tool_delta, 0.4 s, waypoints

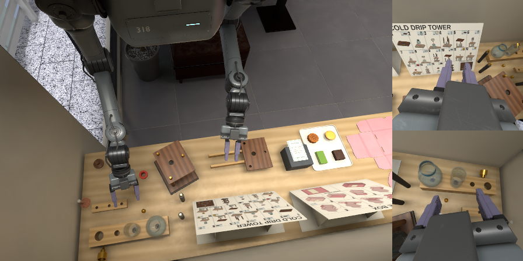R -281 944 132, 4 72 -70, -90 -27 -33, 77. L 136 807 269, -7 59 -81, -99 5 12, 26. Base. Camera 1164, 0 90 43, 100 0 0

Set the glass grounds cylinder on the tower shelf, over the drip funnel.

R543519547511476533500 L500500500500500500500 B500500500
